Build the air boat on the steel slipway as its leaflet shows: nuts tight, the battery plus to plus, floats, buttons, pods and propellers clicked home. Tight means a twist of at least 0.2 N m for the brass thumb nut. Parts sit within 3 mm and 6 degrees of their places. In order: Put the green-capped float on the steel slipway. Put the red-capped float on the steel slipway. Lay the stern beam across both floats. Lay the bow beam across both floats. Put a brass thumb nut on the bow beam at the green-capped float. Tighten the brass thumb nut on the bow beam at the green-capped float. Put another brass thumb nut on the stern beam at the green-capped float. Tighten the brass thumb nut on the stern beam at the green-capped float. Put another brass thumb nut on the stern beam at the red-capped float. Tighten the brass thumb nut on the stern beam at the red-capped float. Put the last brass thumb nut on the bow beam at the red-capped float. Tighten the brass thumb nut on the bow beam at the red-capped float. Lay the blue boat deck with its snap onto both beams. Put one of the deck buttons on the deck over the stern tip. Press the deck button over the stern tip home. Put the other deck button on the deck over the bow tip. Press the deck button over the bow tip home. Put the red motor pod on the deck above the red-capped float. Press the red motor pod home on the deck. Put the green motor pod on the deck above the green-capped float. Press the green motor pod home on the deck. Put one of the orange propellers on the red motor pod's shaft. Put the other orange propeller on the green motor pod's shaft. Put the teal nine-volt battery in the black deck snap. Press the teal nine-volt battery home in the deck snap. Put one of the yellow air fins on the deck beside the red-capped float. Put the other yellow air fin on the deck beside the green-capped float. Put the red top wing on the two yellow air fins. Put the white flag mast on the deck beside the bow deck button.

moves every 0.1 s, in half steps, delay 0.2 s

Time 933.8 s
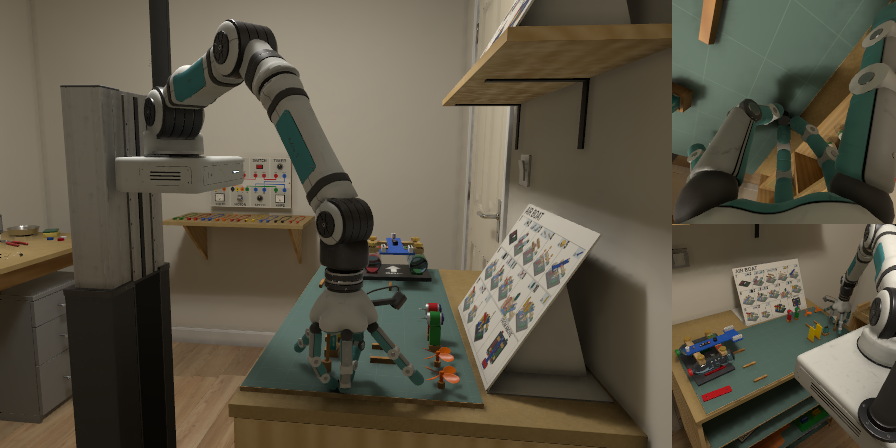C509 R503589433500600500447500415014t500486647i612464630m509512647r490513647l388463630e456454488

Rt500509494i497501502m495493494r505494495l503501503
Rt500512493i494502505m494491494r506492494l507502506
R498490502t500511494i493502506l507503506
R498478502t500510494i495502504l507502506
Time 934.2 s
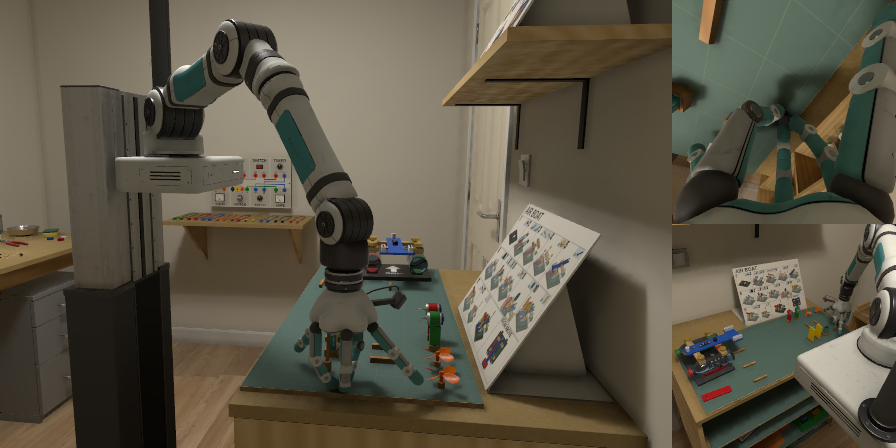C509 R503589433500600500447500415012t500487647i611464631m508511647r491512647l388463630e456454488

R498468502i497501502l506502505
R498466502i497501502l506502505
R498466502i497501502l504501503
R500468502i496501503
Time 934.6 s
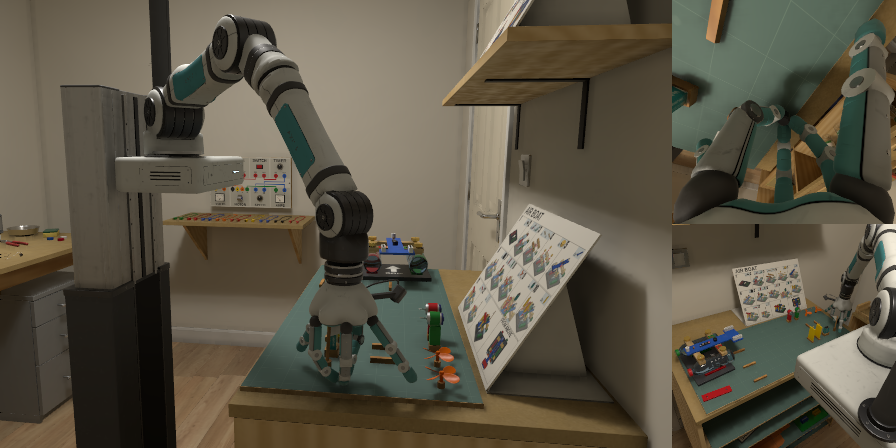C509 R503585432501600500447500415011t500488646i602467639m508511647r492512646l396466637e455451488

R500466502
R498468502502500500500
R498468502i501500499
R498468502
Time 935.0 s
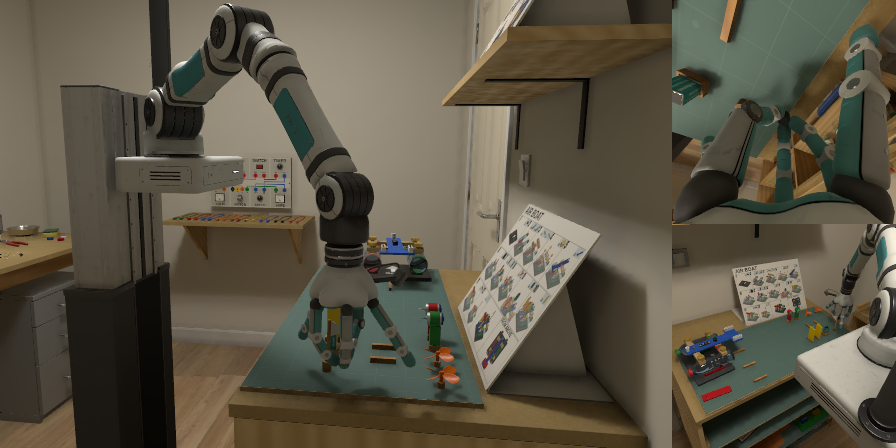C509 R503579433501600500447500415011t500488646i598468641m508511647r492512646l400467640e454446490

R501460510500496500500
R505452529500490500500
R510450559500480500500
R518456592500470500500
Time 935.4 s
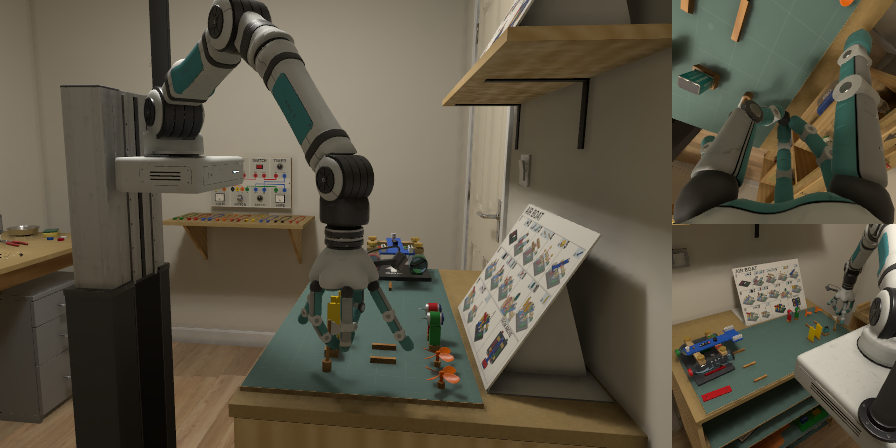C509 R503571433501600501448501414011t500488646i595469643m508511647r492512646l400467640e453441491

R524466615500464500500
R525476625500462500500
R524482629500462500500
R526486630500460500500
